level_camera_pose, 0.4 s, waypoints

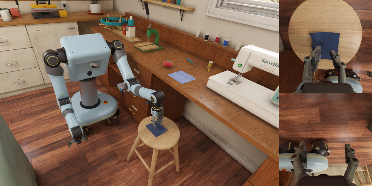R -411 1038 771, -22 92 34, -84 0 -55, 104. L 163 795 763, 11 99 0, -83 9 -55, 30. Camera 1295, 3 58 81, 100 -6 0
R397759443478592534416500445104 L541699441511599500417509445030

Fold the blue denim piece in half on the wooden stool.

L541700441504600494417500445030
